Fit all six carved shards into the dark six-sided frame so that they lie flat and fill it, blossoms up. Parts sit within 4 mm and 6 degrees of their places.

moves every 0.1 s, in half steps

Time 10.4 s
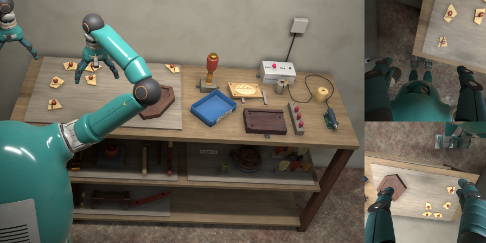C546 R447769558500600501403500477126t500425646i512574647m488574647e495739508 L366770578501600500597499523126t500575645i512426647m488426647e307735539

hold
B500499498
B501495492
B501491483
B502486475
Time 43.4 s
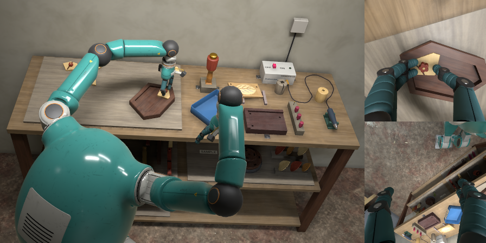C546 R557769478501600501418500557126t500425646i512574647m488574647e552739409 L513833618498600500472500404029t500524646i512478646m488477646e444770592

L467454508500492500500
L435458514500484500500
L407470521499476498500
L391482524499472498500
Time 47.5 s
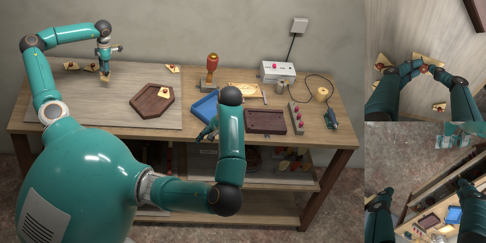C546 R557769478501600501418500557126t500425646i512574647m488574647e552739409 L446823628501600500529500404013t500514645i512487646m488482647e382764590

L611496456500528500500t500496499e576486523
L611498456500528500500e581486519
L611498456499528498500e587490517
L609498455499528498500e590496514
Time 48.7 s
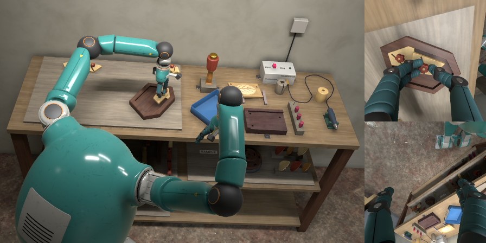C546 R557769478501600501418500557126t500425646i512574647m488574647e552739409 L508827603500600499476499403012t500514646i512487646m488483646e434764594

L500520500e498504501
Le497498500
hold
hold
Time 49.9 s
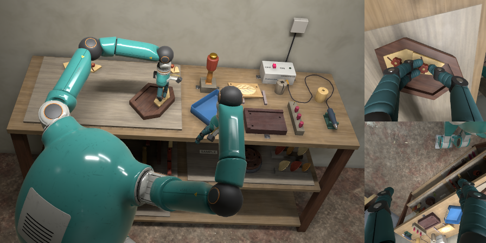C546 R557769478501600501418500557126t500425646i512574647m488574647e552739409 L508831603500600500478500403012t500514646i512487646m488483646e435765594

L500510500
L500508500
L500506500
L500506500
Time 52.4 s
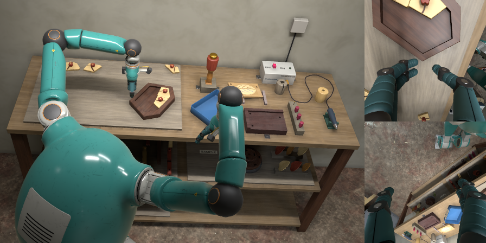C546 R557769478501600501418500557126t500425646i512574647m488574647e552739409 L472823599500600500511500401029t500523646i512478646m488477647e401759594

L380498488498468501500e383506472
L380500488498470501500
L380502488498470501500
L380502488500468500500
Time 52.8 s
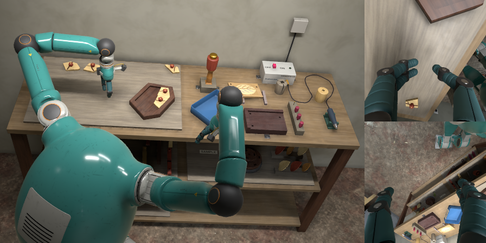C546 R557769478501600501418500557126t500425646i512574647m488574647e552739409 L447823597501600500533500406029t500523646i512478646m488477647e376762586

L380502488500468500500
L380502488498468501500
L380504488498468501500
L380506491500468503500e414548414
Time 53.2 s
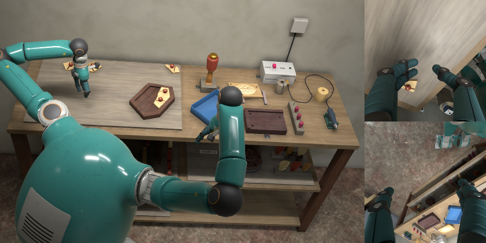C546 R557769478501600501418500557126t500425646i512574647m488574647e552739409 L421824594501600500555499417029t500523646i512478646m488477647e353769570

L381508492500470503500e427548410
L386514491500470500500e437544404
L392522489500472500500e445540401
L416534489498478501500
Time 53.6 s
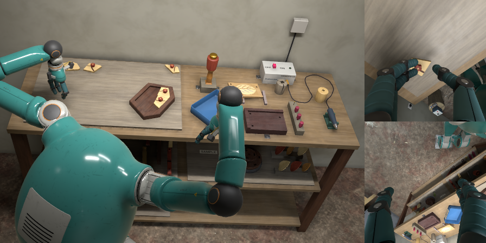C546 R557769478501600501418500557126t500425646i512574647m488574647e552739409 L397827592501600500572499430029t500523646i512478646m488477647e338779549

L444544491500484503500
L472544495
L492536499500498500500
L500520500
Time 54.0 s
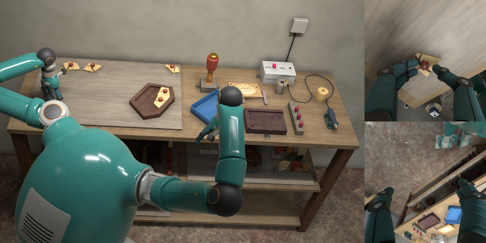C546 R557769478501600501418500557126t500425646i512574647m488574647e552739409 L391836591500600500575499434029t500523646i512478646m488477647e335781542

hold
L500500500
hold
L500502500t500495500i500504500m500505500
L500506500t500494500i500505500m500506500
L502512499t500494500m500506500
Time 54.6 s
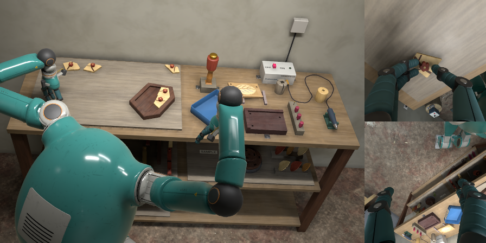C546 R557769478501600501418500557126t500425646i512574647m488574647e552739409 L391837591500600500575500434023t500520646i512480647m488480647e335781541

L502508499502500499500t500494500i500505500m500506500
Lt500494500i500505500m500506500
L500500500t500499499i500505500m500503499
Lt500500499i500505500m500501499
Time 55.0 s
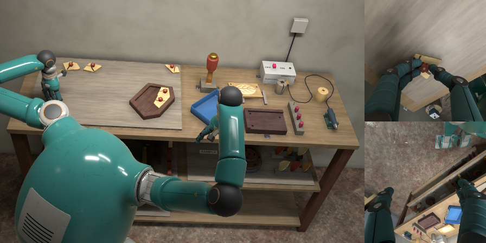C546 R557769478501600501418500557126t500425646i512574647m488574647e552739409 L391838591501600500575500434014t500516646i512485647m488484648e335781541

Li500505500
Lt500495499i500500499m500504499
Lt500493498i500500499m500505499
hold
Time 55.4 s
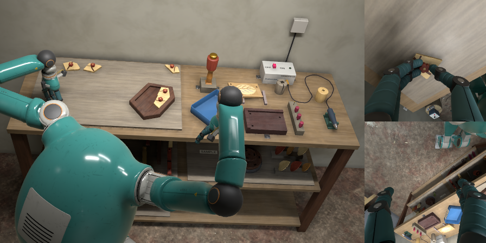C546 R557769478501600501418500557126t500425646i512574647m488574647e552739409 L391838591501600500575500434013t500516646i512486646m488484647e335781541

L500498500t500495499e501506502
L500482500i500502500e500510503
L503464500500498500500t500496499i500503499
L520450504500484500500
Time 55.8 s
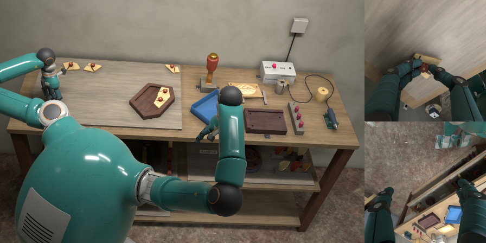C546 R557769478501600501418500557126t500425646i512574647m488574647e552738409 L392834591501600500576500434013t500515646i512486647m488484647e335782541

L542446508498468501500
L566456511500452500500
L581472514500442500500m500506498
L587484514500436500500t500495498e547468581
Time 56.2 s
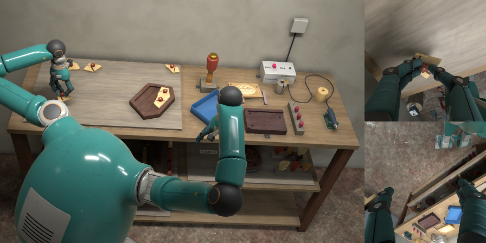C546 R557769478501600501418500557126t500425646i512574647m488574647e552738409 L404825593501600500592500462013t500515646i512487646m488484647e341775554

L587488514500434500500e550474578
L587492514500434500500
L587494514499434498500
L587498514499434498500
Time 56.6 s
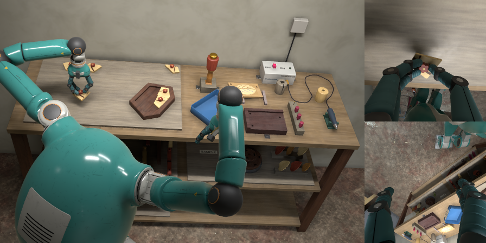C546 R557769478501600501418500557126t500425646i512574647m488574647e552739409 L423823596500600500600500509013t500515646i512487646m488484647e353769571

L585498516500434500500
L585498516500434500500
L587498514502432499500
L587498514502434499500
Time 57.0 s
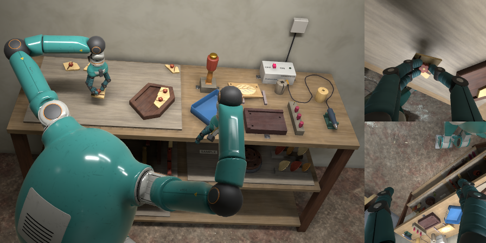C546 R557769478501600501418500557126t500425646i512574647m488574647e552739409 L442823599500600500583500555013t500515646i512487646m488484647e369764583

L587500514502434499500e578478538
L587500514500434497500
L587498514500434497500
L585500516500434500500
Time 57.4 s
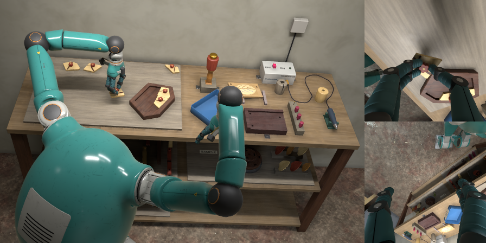C546 R557769478501600501418500557126t500425646i512574647m488574647e552739409 L461822602501600500548500588013t500515646i512487646m488484647e387760591

L585502516500434500500
L587502514502434499500
L586502513502436499500e586490510
L584504514502436499500e586490504
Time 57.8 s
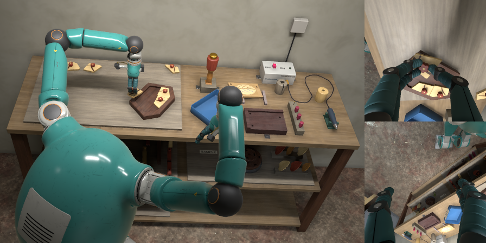C546 R557769478501600501418500557126t500425646i512574647m488574647e552739409 L480823605500600500501500600013t500515646i512487646m488484647e406759594

L581506514502440499500e582494500
L569514512500448500500
L553520509500460500500
L528526505502478499500
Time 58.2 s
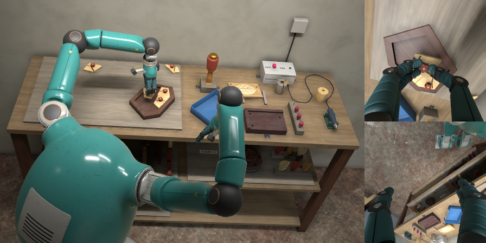C546 R557769478501600501418500557126t500425646i512574647m488574647e552739409 L495826608500600500463500593013t500515646i512487646m488484647e422759594

L508528501502492499500
L500518500
L498508501
hold
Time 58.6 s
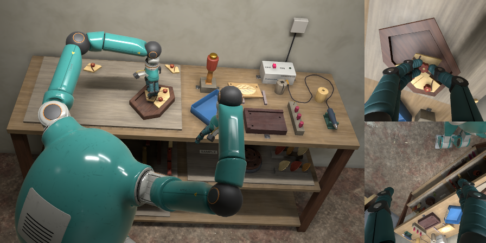C546 R557769478501600501418500557126t500425646i512574647m488574647e552739409 L496830608500600501460499591013t500515646i512487646m488484647e423761595

hold
hold
L500504500500502497500
L498508501499504496500
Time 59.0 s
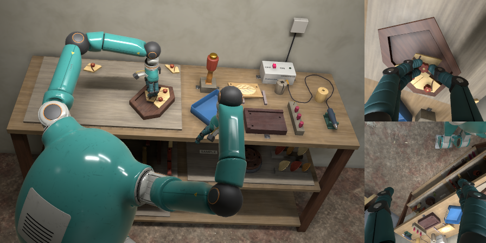C546 R557769478501600501418500557126t500425646i512574647m488574647e552739409 L496830608502600501461500592013t500515646i512487646m488484647e423761595

L498510501499504496500
L500510500499502498500
L500510500
L500510500
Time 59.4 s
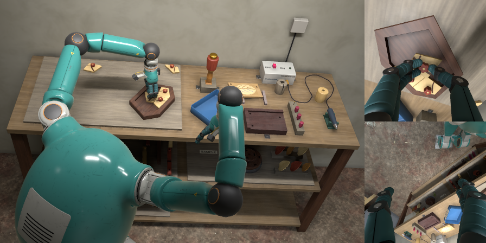C546 R557769478501600501418500557126t500425646i512574647m488574647e552739409 L496833608503600500462501592013t500515646i512487646m488484647e422762595

L500510500
L500508500
L500506500
Lt500496498
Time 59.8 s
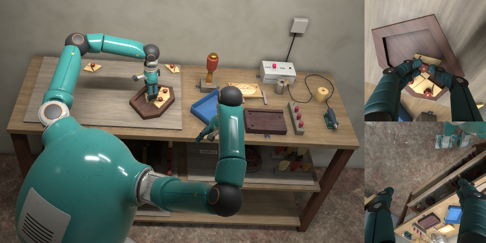C546 R557769478501600501418500557126t500425646i512574647m488574647e552739409 L496834608503600500462501592014t500516646i512486646m488484648e422763596

Lt500498500i500501500m500502500
Lt500501500i500499500m500499500
Lt500502500i500498500m500498500
Lt500503500i500496500m500497500
Lt500504500i500495500m500496500
Lt500507500i500493500m500494500
Lm500496499
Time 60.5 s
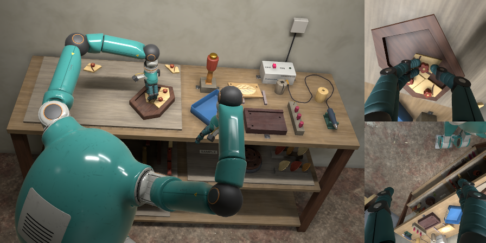C546 R557769478501600501418500557126t500425646i512574647m488574647e552739409 L496834608503600500462501592023t500520646i512482646m488479647e422763596

hold
hold
hold
hold
L500482500
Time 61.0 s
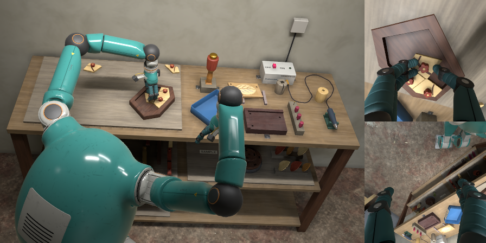C546 R557769478501600501418500557126t500425646i512574647m488574647e552739409 L496834608502600500462501592030t500524646i512478646m488477647e422763596

L494466502
L472458514t500499499
L444462528500502500500
L421470540500504500500
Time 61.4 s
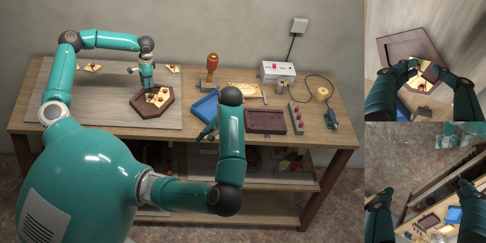C546 R557769478501600501418500557126t500425646i512574647m488574647e552739409 L488825612503600500463501593029t500523645i512478646m488477647e416760595

L405482549498506501500e418494495
L397492553
L397494553500504503500
L397496553501504502500
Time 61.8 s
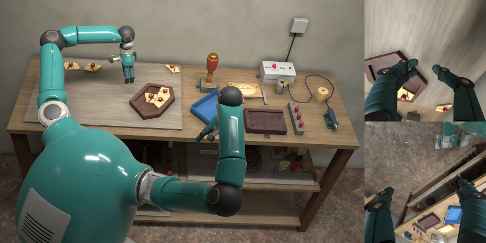C546 R557769478501600501418500557126t500425646i512574647m488574647e552739409 L466823624502600500466501594028t500523645i512478646m488477647e398760594

L397498553501506502500
L397500553
L399500551498504501500
L399500551498506501500e449508481
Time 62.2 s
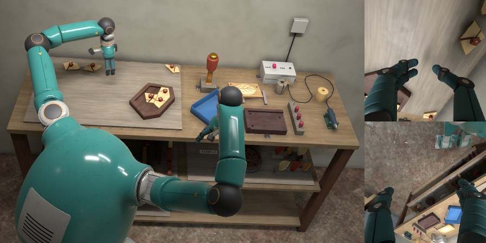C546 R557769478501600501418500557126t500425646i512574647m488574647e552739409 L443823635501600499469501595028t500523645i512478646m488477647e384763591

L397502553501506502500e459502483
L397502553501504502500
L397504553501504502500
L399508551501504502500
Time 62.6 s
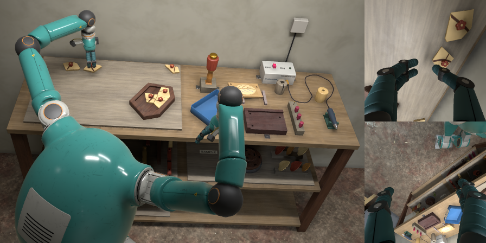C546 R557769478501600501418500557126t500425646i512574647m488574647e552739409 L421824646501600500473500596028t500523645i512478646m488477647e376765587

L400508553500504500500
L403514550500504500500
L411522547501504502500
L433536535501504502500
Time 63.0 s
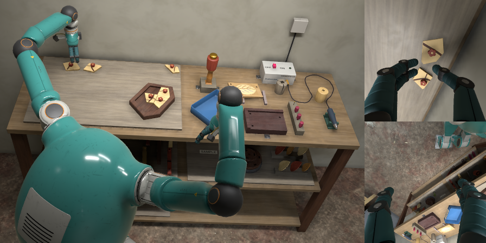C546 R557769478501600501418500557126t500425646i512574647m488574647e552739409 L401828657501600500476501597029t500523645i512478646m488477647e373768587

L455544524
L478544511
L494534502
L500518500
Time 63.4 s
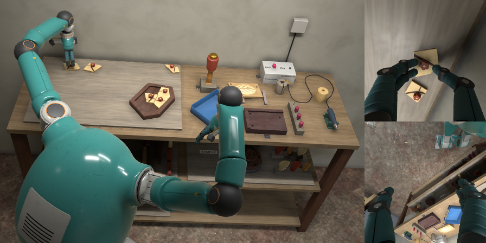C546 R557769478501600501418500557126t500425646i512574647m488574647e552739409 L396836659500600500476500597029t500523645i512478646m488477647e374771588

hold
hold
hold
L500506500t500496500i500505500m500505500
L500512500500502500500
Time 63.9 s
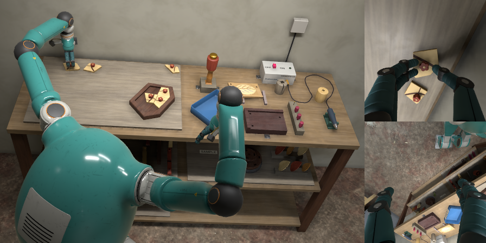C546 R557769478501600501418500557126t500425646i512574647m488574647e552739409 L396837659500600500476500597025t500522645i512480646m488479647e374771588

L500510500m500505500
L500504500t500496500i500505500m500505500
Lt500496500i500505500m500505500
Lm500505500
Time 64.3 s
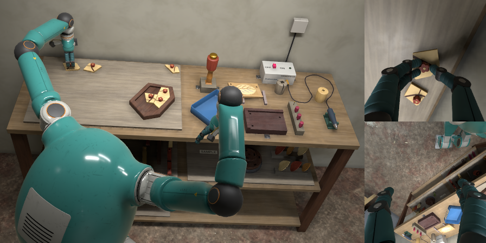C546 R557769478501600501418500557126t500425646i512574647m488574647e552739409 L396838659500600500477500597016t500517645i512485647m488484647e374771588

Lt500499500i500505500m500505500
Li500501500m500501500
Lt500496499i500502499m500503499
hold
L500498500t500494499i500503499m500504499
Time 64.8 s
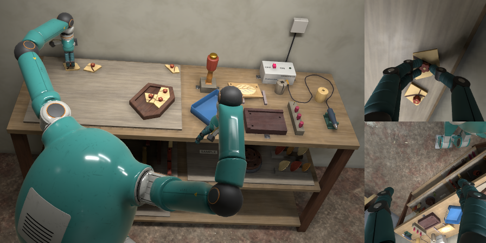C546 R557769478501600501418500557126t500425646i512574647m488574647e552739409 L396838659500600500477500597014t500517645i512486646m488485647e374771588

L500482500
L503462497m500504498
L521446484t500496498
L545444469500498500500e494476490
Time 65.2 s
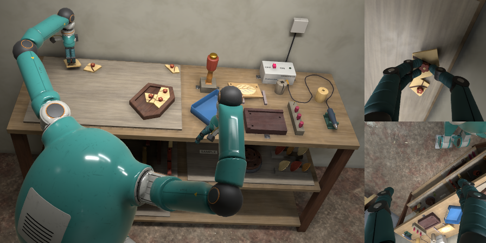C546 R557769478501600501418500557126t500425646i512574647m488574647e552739409 L400829657501600500477500597013t500516646i512487647m488485647e373769587

L573454452500496500500
L590470439500496500500
L598482433498496501500
L598490433497496500500
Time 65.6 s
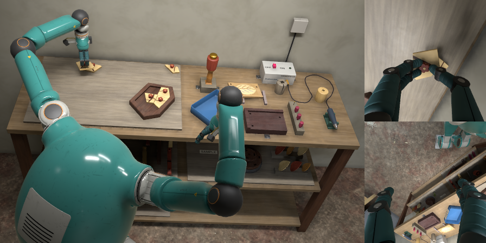C546 R557769478501600501418500557126t500425646i512574647m488574647e552739409 L419823644500600500474500597013t500516645i512487647m488485647e372766585

L601494433499496498500
L601496433499494498500e525486510
L601498433e536482514
L601498433500496500500
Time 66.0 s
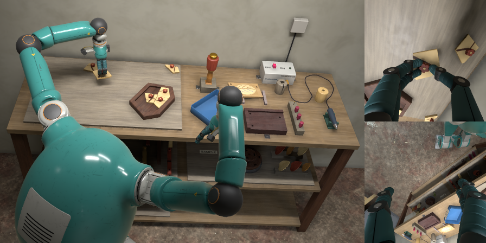C546 R557769478501600501418500557126t500425646i512574647m488574647e552739409 L441823629500600500471500596013t500516645i512487647m488485647e377763587

L601498433500494500500
L601498433499494498500
L599500434499496498500
L599502434499496498500e570482516
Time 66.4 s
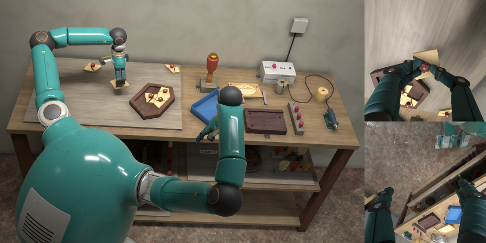C546 R557769478501600501418500557126t500425646i512574647m488574647e552739409 L462823615500600500467500595013t500516645i512487647m488485647e389761592

L601502433499496498500e577480512
L599502431500496500500e584486511
L596506434500496500500e586488507
L593506439499496498500e586488501
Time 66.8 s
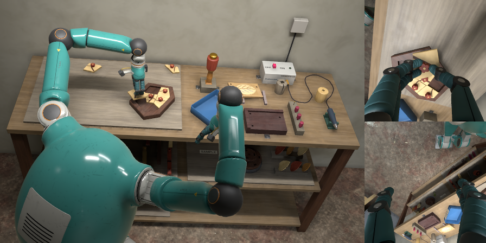C546 R557769478501600501418500557126t500425646i512574647m488574647e552738409 L484823600500600500464500593013t500516645i512487647m488485647e407757594

L579512447499496498500
L562520459
L534528478500498500500
L512530492
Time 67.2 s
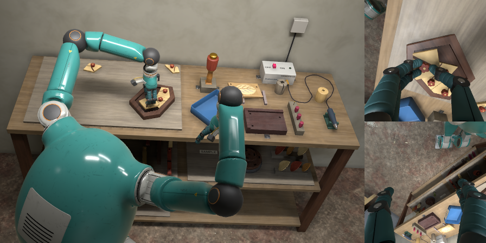C546 R557769478501600501418500557126t500425646i512574647m488574647e552739409 L495828593500600499463501593013t500516645i512487647m488485647e421757594

L500520500
hold
hold
hold
L500502500
